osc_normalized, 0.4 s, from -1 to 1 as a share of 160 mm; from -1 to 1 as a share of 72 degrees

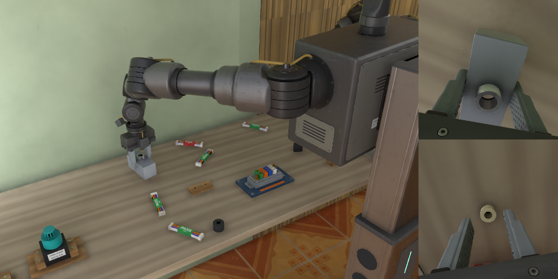R 499 -303 48, 0 0 -100, 99 -11 0, 38. L 620 382 59, 0 0 -100, 6 -100 0, 49. Base. Camera -515 884 858, 70 -50 -51, -59 -81 -3

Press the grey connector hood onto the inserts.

[0.000, 0.000, 0.000, 0.000, 0.000, 0.000, 0.31, -0.372, -0.387, 0.246, -0.004, 0.002, 0.231, 0.30, 0.000, 0.000, 0.000]
